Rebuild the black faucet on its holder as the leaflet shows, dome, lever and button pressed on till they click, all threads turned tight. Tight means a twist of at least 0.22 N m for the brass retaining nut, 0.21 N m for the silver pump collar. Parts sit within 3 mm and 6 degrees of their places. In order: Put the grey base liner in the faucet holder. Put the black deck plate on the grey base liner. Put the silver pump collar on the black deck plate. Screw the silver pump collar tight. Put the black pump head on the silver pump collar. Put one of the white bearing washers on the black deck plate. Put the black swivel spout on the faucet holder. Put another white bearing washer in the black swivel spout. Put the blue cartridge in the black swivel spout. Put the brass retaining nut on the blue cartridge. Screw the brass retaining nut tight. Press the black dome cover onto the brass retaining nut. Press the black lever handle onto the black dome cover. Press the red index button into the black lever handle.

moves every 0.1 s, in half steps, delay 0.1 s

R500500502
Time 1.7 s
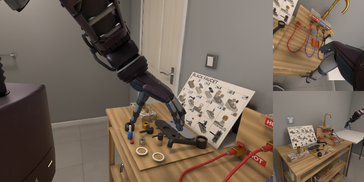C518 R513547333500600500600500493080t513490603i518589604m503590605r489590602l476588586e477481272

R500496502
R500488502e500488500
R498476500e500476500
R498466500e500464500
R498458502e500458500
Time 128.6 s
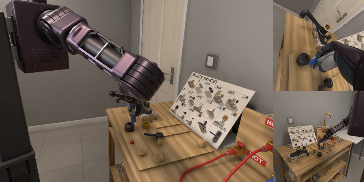C518 R502593440500600500526500597018t513525604i518555605m503557605r489551602l477552592e509527357

R525462607502440500500t501514496
R525462607502440500500
R524464603502440500500
R525462605502440500500t501513496m500494498
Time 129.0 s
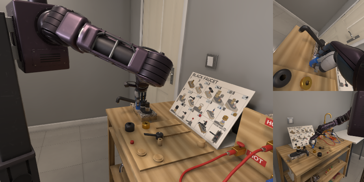C518 R508586462499600501484499599018t513525604i518555605m503557605r489551602l477552592e517523378

R525462605502440502500
R522462604502440502500
R521468596502446500500
R515484579502456500500
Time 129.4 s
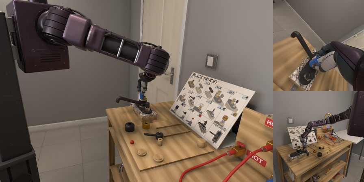C518 R513578483497600501445497583018t513525604i518555605m503557605r489551602l477552592e515522405

R509502553502468500500
R504518528502482500500
R502524510
R500516500
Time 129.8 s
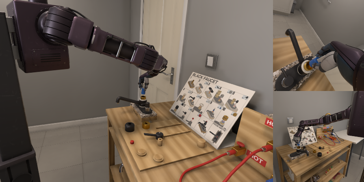C518 R515579493496600502429496570018t513525604i518555605m503557605r489551602l477552592e510524419

R500506498
R498500500500500498500
hold
hold
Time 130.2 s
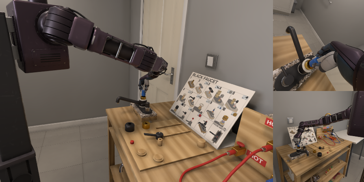C518 R516581493497600502429497570018t513525604i518555605m503557605r489551602l477552592e510524419

R496500499500498500500
R496500499500496500500
R496504499
R496506501
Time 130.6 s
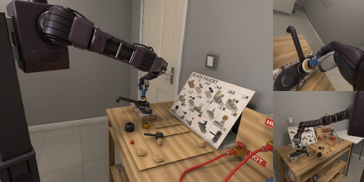C518 R515582493497600502428496569018t513525604i518555605m503557605r489551602l477552592e509524419

R498510500
R498510498
R498510498
R498510498t501512496
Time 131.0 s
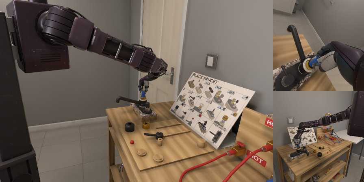C518 R515583493497600502428496569018t513525604i518555605m503557605r489551602l477552592e509525420

R496512501t500511497
R496510501
R496510501
R498510500
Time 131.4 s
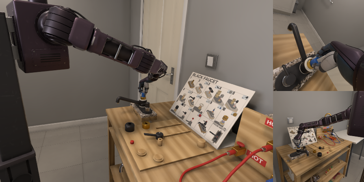C518 R516586493497600502428496569018t513525604i518555605m503556605r489551602l477552592e508527421

R498510500
R496508501
R496510499
R498510498
